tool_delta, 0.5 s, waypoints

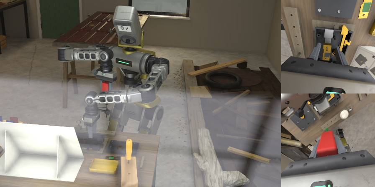R -163 756 1783, 0 100 0, -87 0 49, 42. L -228 953 1657, 1 100 0, -26 0 -97, 47. Base. Camera 1027, 1 39 92, 100 -3 0

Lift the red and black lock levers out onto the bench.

R500500499500500500490 L474499499500499487500 B500500500
